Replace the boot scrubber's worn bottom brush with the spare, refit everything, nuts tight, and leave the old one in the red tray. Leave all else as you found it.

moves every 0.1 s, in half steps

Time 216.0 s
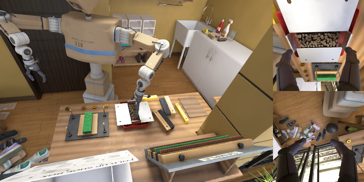C543 R333674456500600500599500488069t500457646i500543646e296583488 L512696422481598496521500402126t500583642i500418642e550598464

L496496502
hold
hold
hold
L503514501498502501500
L504532500499502503500
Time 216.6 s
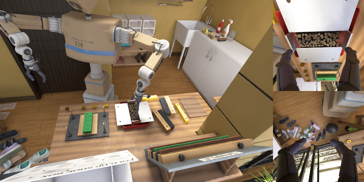C543 R332674456500600500599500488069t500457646i500543646e296583488 L512697422481598496521500402126t500583642i500418642e550598464

L504540500501502502500
L503538501
L499530503
L500520504
L499508503
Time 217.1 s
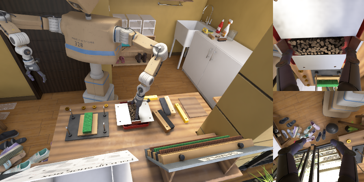C543 R333674456500600500599500488069t500457646i500543646e296583488 L512707422480598497520501402126t500583642i500418642e548602461

L499500503
hold
Li500502501
Lt500504496i500497497
Lt500511491i500488491
L499498503i500487490
Lt500509494i500491494
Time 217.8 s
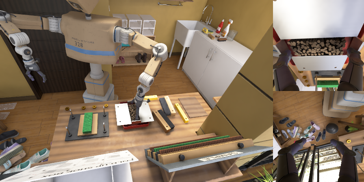C543 R333674456500600500599500488069t500457646i500543646e296583488 L512708422480598497520501402126t500587637i500414638e547603461

Lt500510494i500489493
Lt500511493i500487492
Lt500512492i500486491
Lt500513490i500484489
Lt500514489i500483488
Lt500516488i500481487
Lt500517488i500480486
Lt500518487i500478484
Lt500519486i500476483
L499496503t500520485i500475482
L498496505t500521484i500474480
Lt500522483i500472478
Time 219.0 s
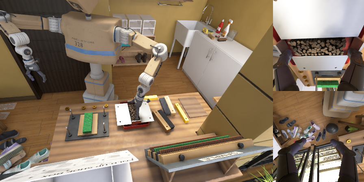C543 R333674456500600500599500488069t500457646i500543646e296583488 L512707422480598497520502402126t500587636i500415640e547603461

Lt500522482i500471475
L498498505i500469471
L498496505t500523482i500468468
L500482504i500467466
L499468503i500469468
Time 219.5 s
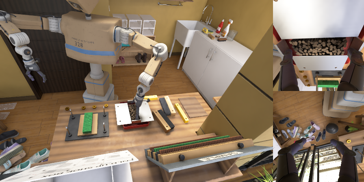C543 R333674456500600500599500488069t500457646i500543646e296583488 L512707423480598498520502402126t500587636i500415643e548602462

L498454501t500524482i500472470
L498452501i500474472
L498466501t500524481i500476473
Li500478474
Li500477474
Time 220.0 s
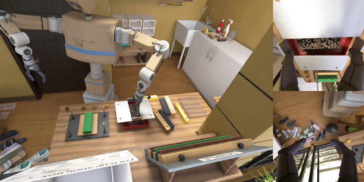C543 R333674456500600500599500488069t500457646i500543646e296583488 L512699423480598496520500402126t500590635i500419645e550599465

Li500477474
Li500476473
Li500475473
Lt500520483i500475473
Li500475473
Li500475472
Li500475472
Li500475472
Li500475472
Li500475472
Lt500519484i500475473
Li500475472
Li500475472
L499492503t500518484i500474472
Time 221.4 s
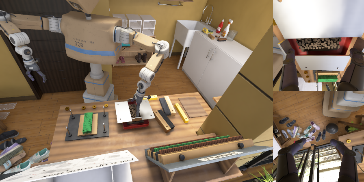C543 R333674456500600500599500488069t500457646i500543646e296583488 L512699423480598496520501402126t500592634i500421646e550599464

L496472502i500474472
L493446499i500474472
L475430495t500518485i500475473
L454422487500502500500i500475473
L427440478i500475473
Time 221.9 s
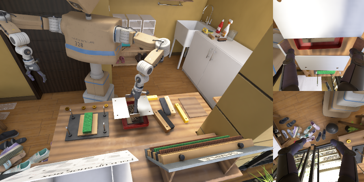C543 R333674456500600500599500487069t500457646i500543646e296583488 L506685420480598496520500402126t500592634i500420646e550595464

L407464470502502499500i500475473
L396482467503502501500i500475472
L396490467503502501500i500475472
L398492470i500475472
L396492471500504500500i500475472
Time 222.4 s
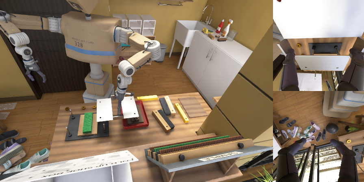C543 R332674455500600500599500488069t500457646i500543646e296583488 L479683411480598499519503402126t500592634i500420646e532593447

L398492470t500517485i500475472e410494449
L399492468501502502500t500517486i500475473e402494455
L398492466501502502500i500475473
L400492469500502500500i500475473
L400492469500502500500i500475473
